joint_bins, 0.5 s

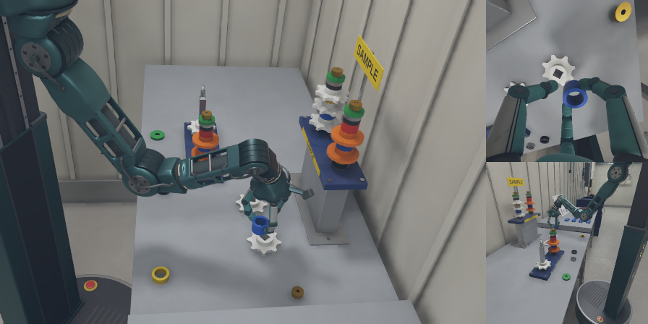R joints -11 28 92 30 -92 138, 539 142 109, 0 0 -100, -47 -88 0, 41, tips 0 -25 152, 26 15 154, -26 15 154. Torso joints 691. Base. Camera 728 -744 995, -22 75 -62, 93 35 9

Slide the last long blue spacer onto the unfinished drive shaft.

82 130 163 134 93 142 44 128 128 128 128 128 128 128 128 128 128 128 128 128
